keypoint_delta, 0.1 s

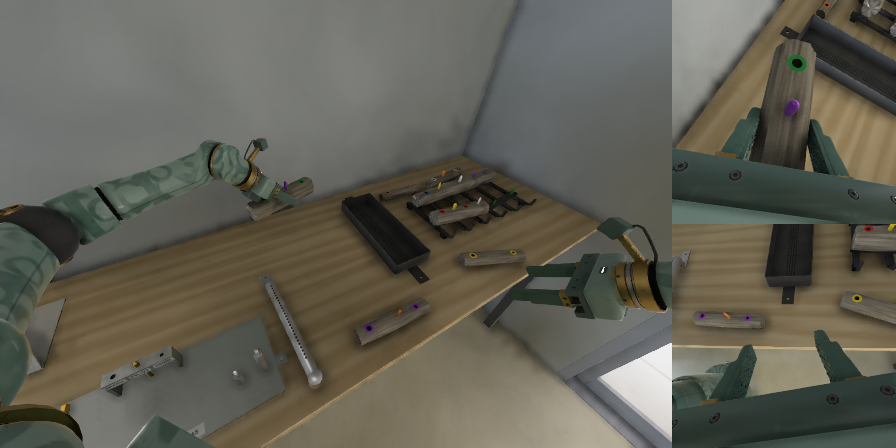R 357 383 269, -46 71 53, 75 0 66, 66. L -147 396 568, 47 75 47, 71 0 -70, 51. Base. Head 20 41. Camera 576, 0 66 75, 100 0 0

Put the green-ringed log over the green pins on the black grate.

R500500500 L500499500493499507507499493 B522479493 E499500
